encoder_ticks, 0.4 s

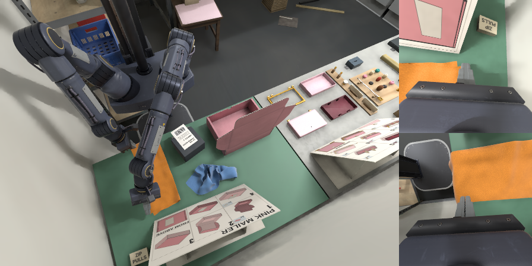R joints -15 31 -24 124 5 26 -98, 368 -196 870, 0 18 -98, 100 -2 0, 1. L joints -31 87 7 37 -41 35 55, 675 -224 862, 51 -28 -81, -7 -95 29, 0. Torso joints 531. Base. Camera 859 -40 1754, -42 16 -89, 41 91 -3
1877,2398,1775,3457,2101,2349,927,1,1693,3041,2122,2472,1580,2443,2678,0,531,0,0,2048

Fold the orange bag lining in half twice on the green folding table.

1877,2399,1776,3457,2101,2348,927,5,1690,3056,2106,2486,1574,2415,2701,3,531,0,0,2048
